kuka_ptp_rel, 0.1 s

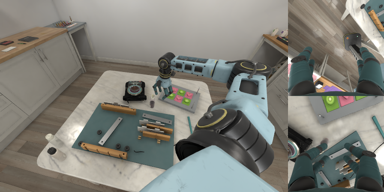R joints 30 88 -39 100 -94 81 12, 404 -480 158, 0 0 -100, -100 1 0, 39, tips 19 -28 131, 19 28 131, -19 27 131, -19 -28 131. L joints 169 69 -135 103 120 -115 109, 359 370 475, 0 0 -100, -19 -98 0, 112, tips 19 66 131, 19 -66 131, -19 -66 131, -19 66 131. Torso joints 812. Base. Head -43 46. Camera 112 -56 654, 51 -48 -71, -68 -73 0

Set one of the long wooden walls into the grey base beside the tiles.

R: PTP_REL {A1 0.92, A2 -2.01, A3 0.19, A4 0.24, A5 -1.24, A6 1.44, A7 -7.09}
R: GRIP(39.1)
